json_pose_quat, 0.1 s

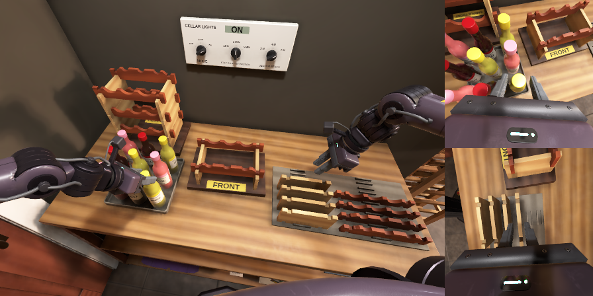R 433 -398 179, 13 31 -94, 93 -38 0, 23. L 509 143 187, 45 -38 -81, -65 -76 0, 47. Base. Head -12 50. Camera 131 -17 725, 62 -13 -77, -21 -98 0
{"right": {"position": [0.433, -0.398, 0.179], "rotation": [0.095, -0.817, -0.550, -0.143], "gripper": 0.023}, "left": {"position": [0.509, 0.143, 0.187], "rotation": [0.108, 0.891, -0.331, 0.290], "gripper": 0.047}, "base": [0.000, 0.000, 0.000], "head": [-0.211, 0.874]}

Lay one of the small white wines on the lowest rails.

{"left": {"position": [0.508, 0.144, 0.186], "rotation": [0.108, 0.892, -0.331, 0.290]}, "head": [-0.209, 0.874]}
